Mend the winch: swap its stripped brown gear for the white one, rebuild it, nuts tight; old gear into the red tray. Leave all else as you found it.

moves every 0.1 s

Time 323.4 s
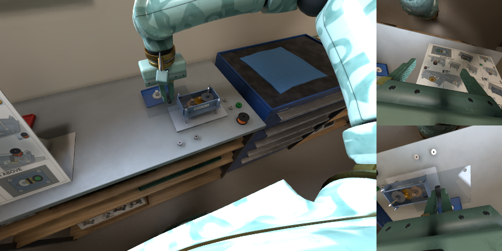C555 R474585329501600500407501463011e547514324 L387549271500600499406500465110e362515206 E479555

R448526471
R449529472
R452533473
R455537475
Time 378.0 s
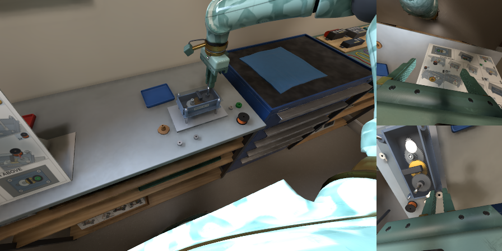C555 R513593359500600500459500591017e571516321 L387549271500600499406500465110e362515206 E479555

R500500499500450500508
R500500499500439500500
R500500500500439500500
R500500500500440500500
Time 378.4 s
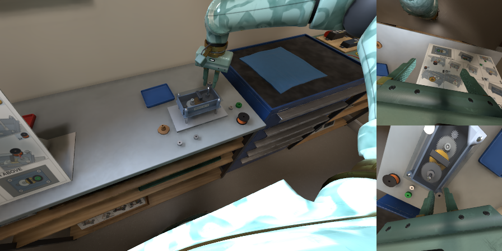C555 R513593359500600500407500537025e574522322 L387549271500600499406500465110e362515206 E479555

R501499500500440500500
R501499500500440500500
R500500500501440500500
R500500500501440500500e502510501
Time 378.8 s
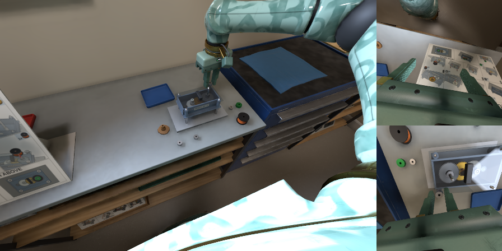C555 R513593359499600500419500441025e576528323 L387549271500600499406500465110e362515206 E479555

R500500499500440499500
R500499499500440499500
R500499499500440500500
R501500500501440500500
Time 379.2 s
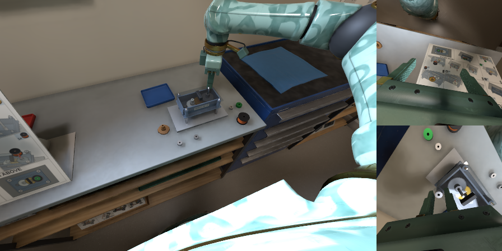C555 R513593359500600500484500401025e576533323 L387549270500600499406500465110e362515206 E479555

R501500500501440500500
R500500499500440500500
R500499499500440500500
R500499500501440500500
